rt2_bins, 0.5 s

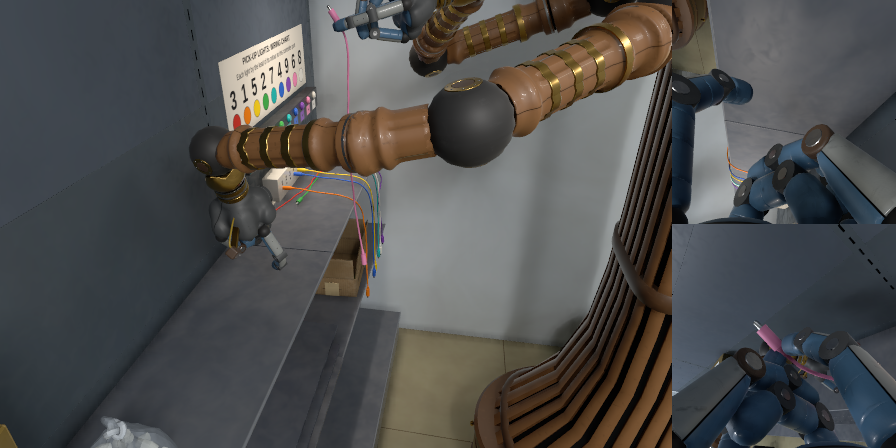R 636 216 1518, 88 42 -23, -27 3 -96, 0, tips 0 28 137, 11 0 178, 0 -24 92, -10 0 178. L 796 376 1103, 0 -40 -92, 53 78 -34, 0, tips 0 -29 136, 53 0 178, 0 22 87, -54 0 178. Base. Camera 399 1190 1641, 24 -84 -48, -97 -24 -5

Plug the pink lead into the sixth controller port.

0 123 123 140 128 128 125 255 128 128 128 128 128 128 128 128 128 128 128 128 128 128 128 128 128 128 255 128 128 128 128 128 128 128 128 128 128 128 128 128 128 128
